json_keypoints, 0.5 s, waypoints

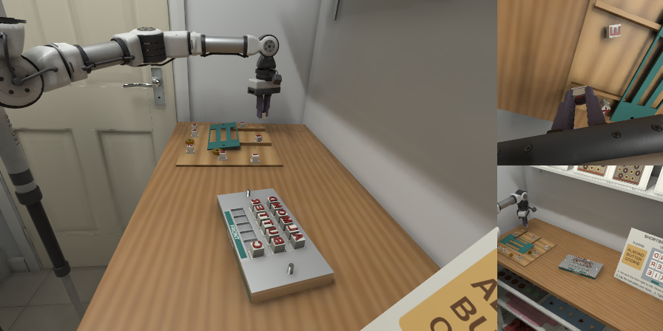R 871 218 81, 1 1 -100, -93 -36 -1, 17. Base. Camera 571 -640 329, 26 85 -45, 96 -26 5
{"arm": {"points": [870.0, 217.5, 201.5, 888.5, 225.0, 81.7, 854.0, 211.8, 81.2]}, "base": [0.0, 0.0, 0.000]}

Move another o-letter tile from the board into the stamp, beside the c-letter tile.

{"arm": {"points": [801.6, 25.2, 206.7, 812.2, 28.2, 86.8, 792.9, 23.1, 86.6]}}
